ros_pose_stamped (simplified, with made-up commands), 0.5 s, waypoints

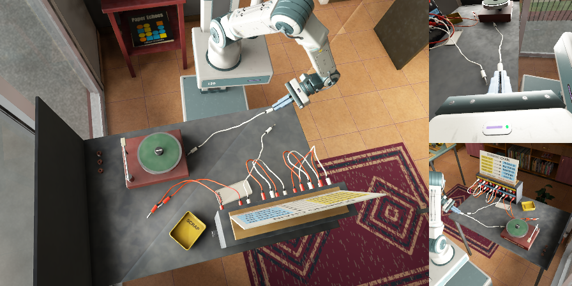R 372 170 70, 25 -81 -52, -96 -29 0, 4. Camera 882 -194 1020, -37 9 -93, 12 99 5
pose: {position: {x: 0.3720, y: 0.1703, z: 0.0703}, orientation: {x: 0.702, y: -0.519, z: 0.392, w: 0.290}}
gripper: {position: 0.0036}

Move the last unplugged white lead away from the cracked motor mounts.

pose: {position: {x: 0.3597, y: 0.2063, z: 0.0281}, orientation: {x: 0.708, y: -0.521, z: 0.384, w: 0.282}}
gripper: {position: 0.0002}
